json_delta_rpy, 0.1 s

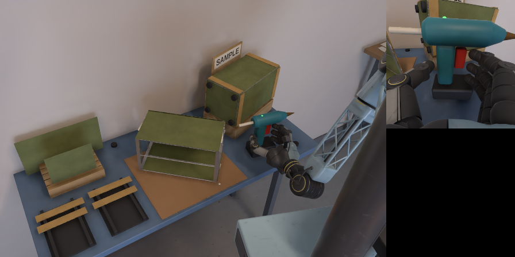R 678 -50 95, 98 15 -9, 15 -99 0, 68, tips 0 -47 176, 30 45 178, 0 45 178, -30 45 178. Base. Camera -243 426 986, 74 -16 -65, -19 -98 3

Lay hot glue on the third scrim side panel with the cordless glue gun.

{"arm": {"position": {"x": 2.7, "y": 0.5, "z": -0.1}}}
